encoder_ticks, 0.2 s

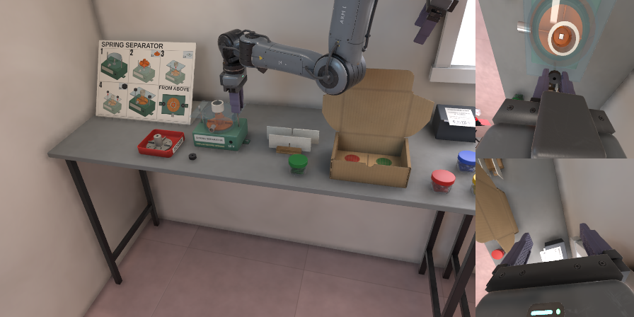R joints -10 12 -38 141 5 -106 150, 304 -57 335, 28 19 -94, 89 -43 17, 94. L joints -1 0 39 96 1 -95 26, 339 496 135, 0 0 -100, 92 -40 0, 24. Torso joints 620. Base. Camera -763 559 697, 82 -4 -57, -9 -99 -7
1933,2181,1619,3648,2102,846,3751,94,2039,2045,2495,3137,2063,967,2345,24,620,0,0,2048

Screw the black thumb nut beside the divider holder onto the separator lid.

1933,2181,1620,3648,2102,846,3751,94,2048,2037,2532,3136,1929,968,2138,14,620,0,0,2048
